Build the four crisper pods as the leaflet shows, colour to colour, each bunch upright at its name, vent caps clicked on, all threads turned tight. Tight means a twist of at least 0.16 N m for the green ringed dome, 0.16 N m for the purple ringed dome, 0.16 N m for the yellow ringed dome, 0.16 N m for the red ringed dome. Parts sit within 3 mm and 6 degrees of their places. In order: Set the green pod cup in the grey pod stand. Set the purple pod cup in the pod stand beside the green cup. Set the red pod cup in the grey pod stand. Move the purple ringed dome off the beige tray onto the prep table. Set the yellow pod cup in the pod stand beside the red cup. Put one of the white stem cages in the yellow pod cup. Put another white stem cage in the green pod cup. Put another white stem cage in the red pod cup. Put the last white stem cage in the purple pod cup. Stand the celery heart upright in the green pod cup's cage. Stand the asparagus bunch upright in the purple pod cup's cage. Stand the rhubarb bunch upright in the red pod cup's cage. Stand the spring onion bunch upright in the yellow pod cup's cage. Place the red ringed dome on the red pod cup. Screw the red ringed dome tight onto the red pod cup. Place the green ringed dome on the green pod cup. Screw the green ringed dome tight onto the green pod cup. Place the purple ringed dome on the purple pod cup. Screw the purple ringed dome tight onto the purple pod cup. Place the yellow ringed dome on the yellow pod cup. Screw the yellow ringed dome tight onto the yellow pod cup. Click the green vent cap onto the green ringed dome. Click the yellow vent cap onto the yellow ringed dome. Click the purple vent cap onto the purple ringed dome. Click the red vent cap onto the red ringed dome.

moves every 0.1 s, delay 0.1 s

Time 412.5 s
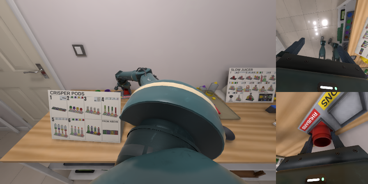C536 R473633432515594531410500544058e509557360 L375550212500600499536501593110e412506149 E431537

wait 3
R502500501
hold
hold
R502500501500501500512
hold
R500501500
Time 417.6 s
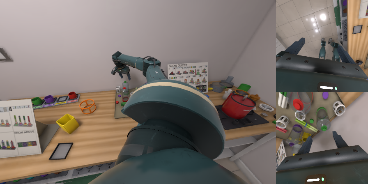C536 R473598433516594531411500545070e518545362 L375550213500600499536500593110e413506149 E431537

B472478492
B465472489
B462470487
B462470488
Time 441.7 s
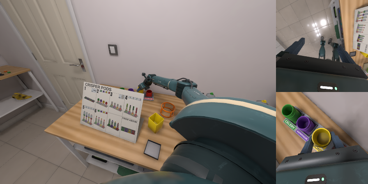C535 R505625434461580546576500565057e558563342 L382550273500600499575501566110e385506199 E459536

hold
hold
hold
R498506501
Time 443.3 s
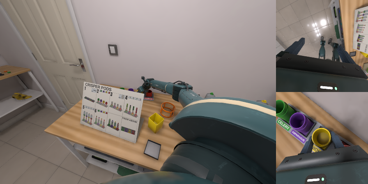C535 R504633434463579548580500560057e554567342 L382550273500600499575501566110e385506199 E459536

R501500500500502500500
R501500500500503500500
hold
hold
R501500501500501499514
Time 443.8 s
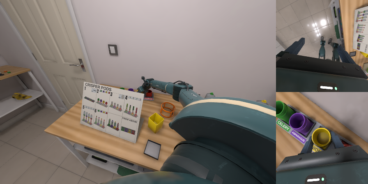C535 R504633434464579549581500558056e554567342 L382550273500600499575501566110e385506199 E459536

hold
R499500500500500500500
hold
R499499499
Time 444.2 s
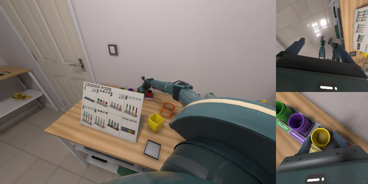C535 R504633434465580549581500558070e554567342 L382550273500600499575501566110e385506199 E459536

R500490500
R501479500e510485502
R504469499500502500500
R511464498500504500500
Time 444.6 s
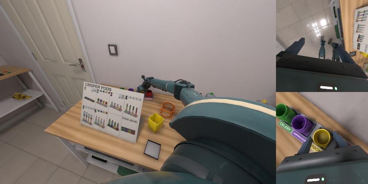C535 R504627434465580549582500558070e558561343 L382550273500600499575501566110e385506199 E459536

R531468495500510500500
R550475492500516500483
R561482490500520500500
R564486489500521500500
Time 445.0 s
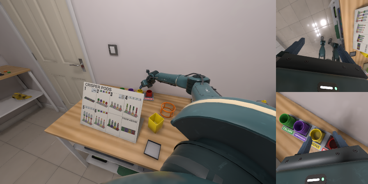C535 R520614431475579555591500542065e575553338 L382550273500600499575501566110e385506199 E459536

R565489488499521500500
R566491488500522500500
R566492488500522500500
R566493488500522500500
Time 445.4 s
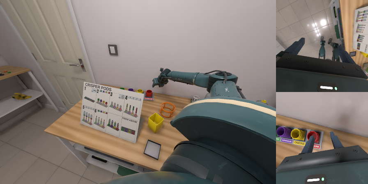C535 R548610426494579561599499511053e590547329 L382550273500600499575501566110e385506199 E459536

R566493488500522500500
R566493487500521500500
R566493487500521500500
R566494486499522500500
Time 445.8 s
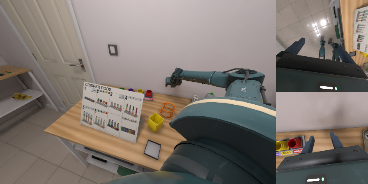C535 R577606421513579560598500479053e599541320 L382550273500600499575501566110e385506199 E459536

R566496486499522500500
R566498486500522500500
R566502486500522500500e506497492
R564507486500521500500e504502495
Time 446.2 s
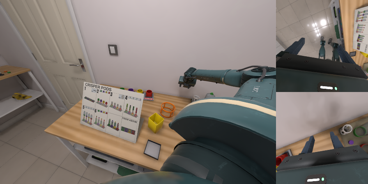C535 R609605414533580550583500445053e602537316 L382550273500600499575501566110e385506199 E459536

R557517487500519499500
R548526489500516499500
R528533494500509500500
R510533498500503500500
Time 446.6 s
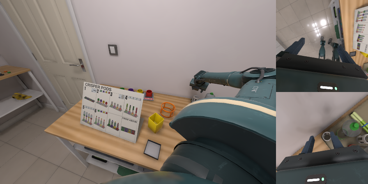C535 R629615409544580542569500427053e600540318 L382550273500600499575501566110e385506199 E459536

R501523499
R499511499
R500503500
hold
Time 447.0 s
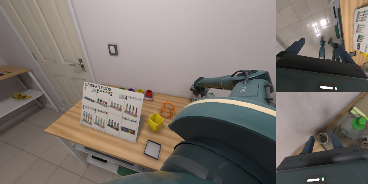C535 R630622409544580542569500427053e599542320 L382550273500600499575501566110e385506199 E459536

hold
R499500500
hold
hold
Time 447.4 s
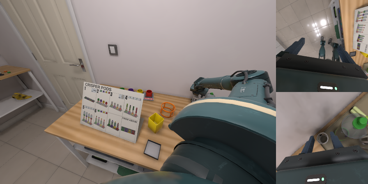C535 R630622409544580542569500427053e599542320 L382550273500600499575501566110e385506199 E459536

R500500500
hold
R500501500
R501506501
R501511502
R501514502
R501513501500500500494
